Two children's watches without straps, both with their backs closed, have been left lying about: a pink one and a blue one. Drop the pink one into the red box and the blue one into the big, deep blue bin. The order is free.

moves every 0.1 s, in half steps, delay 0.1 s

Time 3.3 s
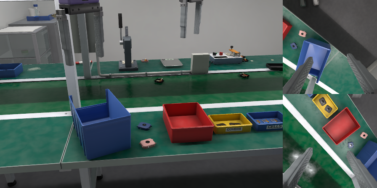C524 R536539464500600500435500424080e620478403 L461540393500600500436500423080e550484341

hold
R492510492500496500500
R483524480500488500496
R470542463500480500500
R459556452500472500500
R455564448500466500500
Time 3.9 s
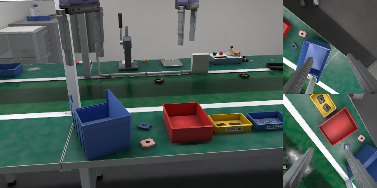C524 R531546458500600500444500417076e620478403 L461540393500600500436500423080e550484341

R456564446500464500496
R457562449500464500500
R458562450500464500497
R459562452498464499500
R459562452498464499500
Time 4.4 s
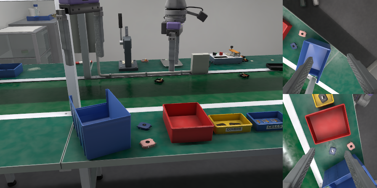C524 R520563444500600501475501403069e614480403 L461540393500600500436500423080e550484341

R461562455499466502500
R461562455499466502495
R462564456500464500500
R462566456500464500500
R462570456500464500500
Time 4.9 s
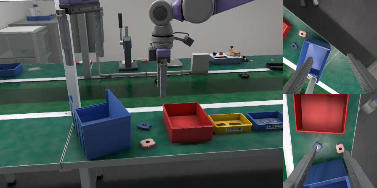C524 R509581432500600500508500400064e604484404 L461540393500600500436500423080e550484341

R462574456500464500496
R465578459498466499500
R470582463498468499500
R479572474500476500500
R488556486499486502500
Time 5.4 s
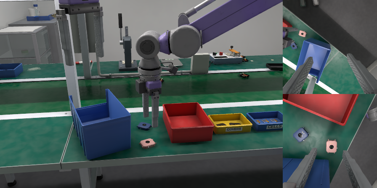C524 R500601421501600500539500408060e590492404 L461540393500600500436500423080e550484341

R495534496
R500514500
hold
hold
R501516498
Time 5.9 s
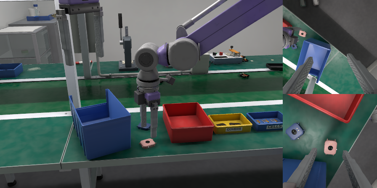C524 R499608420500600500542500409060e586495404 L461540393500600500436500423080e550484341

R501534498
R501544498
R501544498
R501536498
R500526500
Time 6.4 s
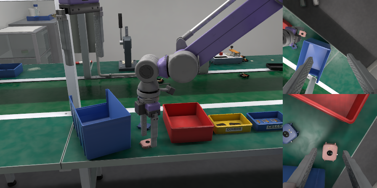C524 R499617420500600500542500409060e583499405 L461540393500600500436500423080e550484341

R500514500
hold
hold
R500500500500500500460
R500500500500500500460
R500500500500500500460
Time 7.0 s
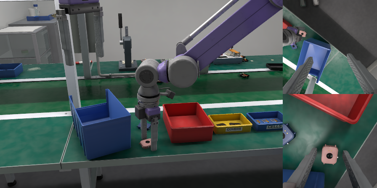C524 R499620420500600500542500409058e581500405 L461540393500600500436500423080e550484341

R500500500500500500460
R500500500500500500490
R500500500500500500490
R500500500500500500490
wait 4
R502476501500504500500
R505448504500508500500
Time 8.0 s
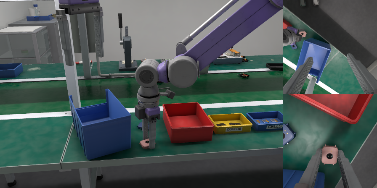C524 R499619420500600500542500409036e581500405 L461540393500600500436500423080e550484341

R514424508500514500500
R523412517500520500500
R539416530500526500500
R556428541500530500500
R571450552500530500500
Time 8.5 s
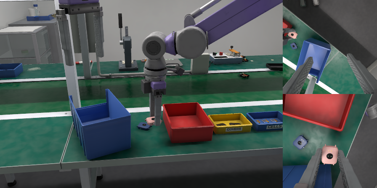C524 R506598425500600500525500403036e593491404 L461540393500600500436500423080e550484341

R580474558501530498500
R583500559501530498500
R580522558501530498500
R568550551500528500500
R551572539500526500500
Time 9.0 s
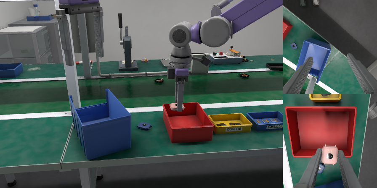C524 R527597440500600500496500400036e607483405 L461540393500600500436500423080e550484341

R531578524501520498500
R517572512501514498500
R507556505
R502538501
R500518500
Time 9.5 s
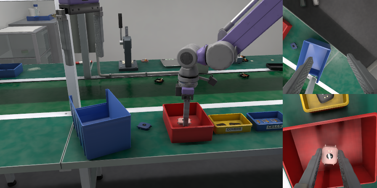C524 R533615445500600500483500401036e601487411 L461540393500600500436500423080e550484341

R500506500
hold
hold
R500498500500500500523
hold
hold
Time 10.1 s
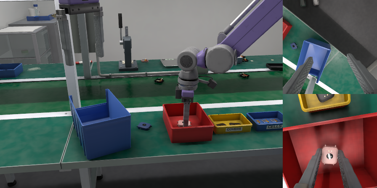C524 R533616445500600500483500401036e600489412 L461540393500600500436500423080e550484341

hold
hold
hold
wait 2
R498480499500502500500
R494458499500504500500
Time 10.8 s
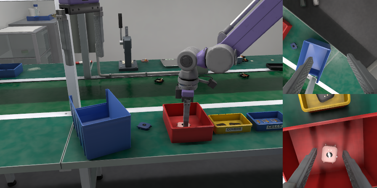C524 R533616445500600500483500401059e600488412 L461540393500600500436500423080e550484341

R480438500500508500500
R462430501500512500500
R438442502500516500500
R416464503500518500500
R405488503500518500500
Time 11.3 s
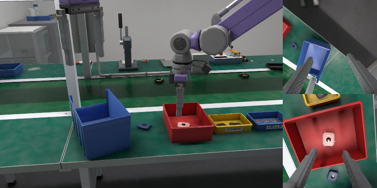C524 R525601445500600500474500403059e603486409 L461540392500600500436500423080e550484341

R404506505500518500500
R410520503502518501500
R419528502501516503500
R445532502
R469530502499504502500
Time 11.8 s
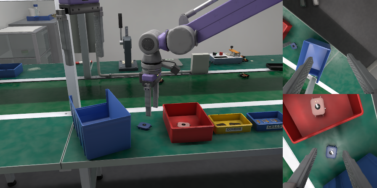C524 R501603446500600500459500409059e587497412 L461540393500600500436500423080e551484341

R488520502
R497508501500500500500
R500500500
hold
R500502500
R500516500
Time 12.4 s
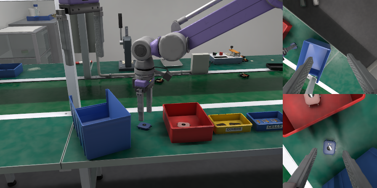C524 R497607446500600500457500410059e583501413 L461540393500600500436500423080e550484341

R499532502
R499542502
R500544500
R500538500
R500526500
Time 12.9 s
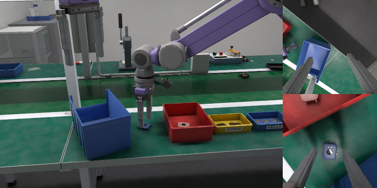C524 R497616446500600500457500410059e580505414 L461540393500600500436500423080e550484341

R500514500
hold
hold
R500500500500500500460
R500500500500500500460
R500500500500500500460
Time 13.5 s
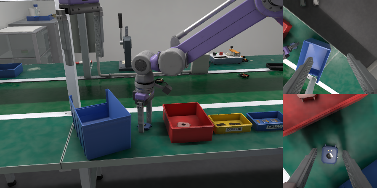C524 R497620446500600500457500410059e579506415 L461540393500600500436500423080e550484341

R500500500500500500460
R500500500500500500460
R500500500500500500490
R500500500500500500490
R500500500500500500490
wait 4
R500474500
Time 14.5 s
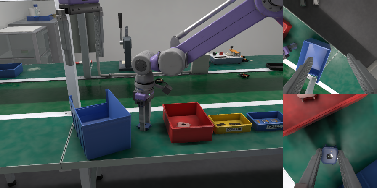C524 R497620446500600500457500410036e579506415 L461540393500600500436500423080e550484341

R498446499502498501500
R493420497502496501500
R484404496503494503500
R473398493503494503500
R462400488503494503500
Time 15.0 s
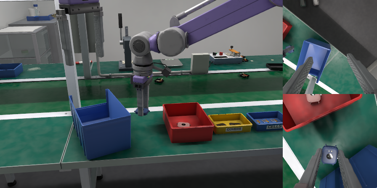C524 R494601446499600501460501408036e584500412 L461540393500600500436500423080e550484341

R448406484503494503500
R436414481503492503500
R423428476503492503500
R414446472505492504500
R408480472505492504500
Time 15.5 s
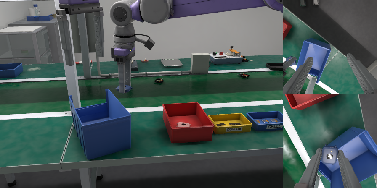C524 R478578440496600504466502406036e581502409 L461540393500600500436500423080e550484341

R408516472502492505500
R425558477502494505500
R450588485503494503500
R469602491503494503500
R481604494503494503500
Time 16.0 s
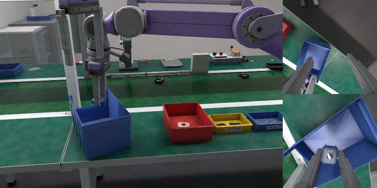C524 R459590435493600506472504404036e565524408 L461540393500600500436500423080e551484341

R490596498503494503500
R496582500
R498560499
R500540500
R500520500
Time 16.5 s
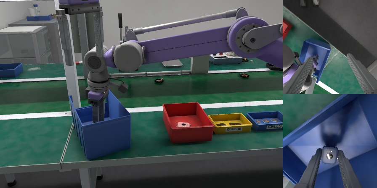C524 R456611434491599508475505403036e562530407 L461540393500600500436500423080e550484341

hold
hold
hold
R500498500500498500523
hold
R500500500500500500500
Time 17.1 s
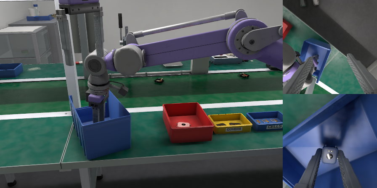C524 R456613434491599508476505403042e562531408 L461540393500600500436500423080e550484341

hold
hold
hold
R503486499
R506462496
R509436493
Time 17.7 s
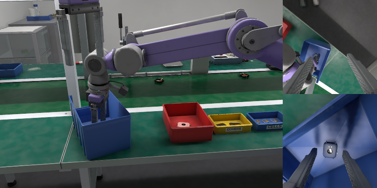C524 R457612434491599508476505403059e562530408 L461540393500600500436500423080e550484341

R517414492
R524400491
R531396487
R541402485
R550410484
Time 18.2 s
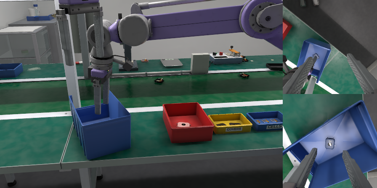C524 R462589432491599508476505403059e569516406 L461540393500600500436500423080e550484341

R552426485
R544448488
R529470493
R512488497
hold
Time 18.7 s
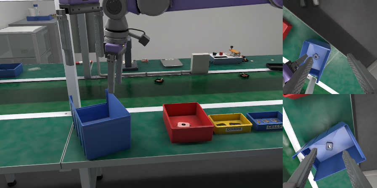C524 R473572428491599508476505403059e581500404 L461540392500600500436500423080e550484341

hold
hold
hold
hold
hold
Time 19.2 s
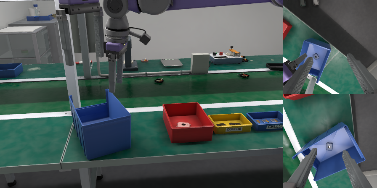C524 R474571428491599508476505403059e581500404 L461540393500600500436500423080e550484341

hold
hold
hold
hold
hold
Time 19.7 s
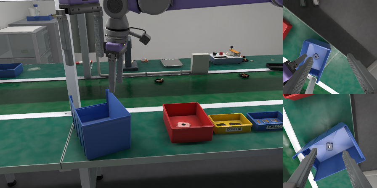C524 R474571428491599508476505403059e581500404 L461540393500600500436500423080e550484341

done
